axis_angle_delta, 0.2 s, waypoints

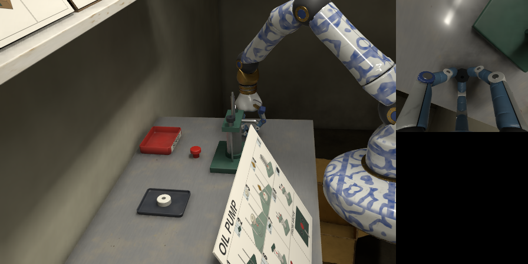R 520 -192 19, 0 1 -100, 96 28 0, 21, tips 0 -19 146, 17 10 146, -16 9 146. Base. Camera 116 1060 721, 38 -80 -47, -92 -40 -8

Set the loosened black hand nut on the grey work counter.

position: 0.0 0.0 -0.4; rotation: -0.26 -0.94 -0.22 0.3; gripper: 0.6; thumb: 0.0 0.9 -0.4; index: -1.0 -0.6 -0.5; middle: 1.0 -0.6 -0.5
base: 0.0 0.0 0.0
